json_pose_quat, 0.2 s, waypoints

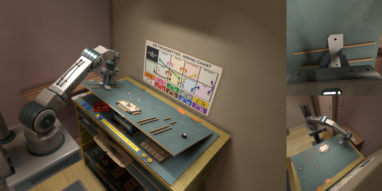R 600 310 968, -31 -1 -95, -95 3 31, 29. Base. Camera -61 -739 1700, 59 58 -56, 73 -68 7
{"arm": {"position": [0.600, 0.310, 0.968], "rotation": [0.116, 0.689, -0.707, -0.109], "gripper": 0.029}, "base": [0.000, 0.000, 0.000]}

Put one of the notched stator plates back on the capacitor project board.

{"arm": {"position": [0.600, 0.310, 0.967], "rotation": [0.117, 0.692, -0.704, -0.108], "gripper": 0.024}}
